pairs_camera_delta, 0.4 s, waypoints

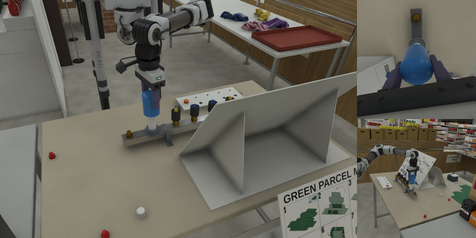R -90 -60 840, -1 80 59, -56 -49 66, 56. Base. Camera 1482, 2 -80 -60

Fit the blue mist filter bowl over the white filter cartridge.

position x=+0 y=+5 z=+5 rotation rx=+0.1 ry=-1.4 rz=-0.8 grip=-10
